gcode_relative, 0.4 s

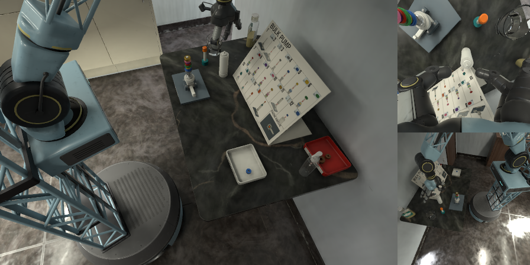R 737 135 931, -1 0 -100, 87 50 -1, 49, tips 0 -38 159, 30 125 157, 0 35 161, -30 125 157. Camera 202 -561 1551, 27 48 -83, 84 -54 -4

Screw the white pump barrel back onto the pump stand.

G91 G1 X12.3 Y-1.6 Z-16.7 A0.0 B0.3 C8.6 S49.1
